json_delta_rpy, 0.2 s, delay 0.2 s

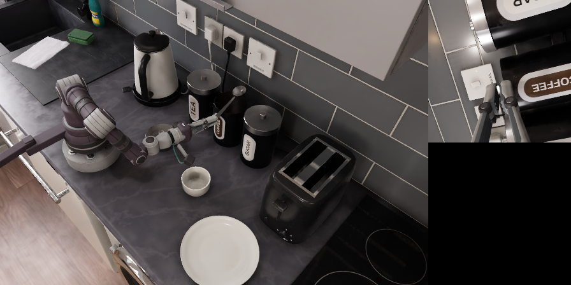R 260 266 1063, 21 98 0, 0 0 -100, 3. Camera 779 -236 1780, -47 47 -75, 68 73 2

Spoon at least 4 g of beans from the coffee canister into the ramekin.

{"arm": {"position": {"x": 4.6, "y": -22.2, "z": 20.6}, "rotation": {"roll": -5.5, "pitch": -1.2, "yaw": -0.7}, "grip": 0.00}}
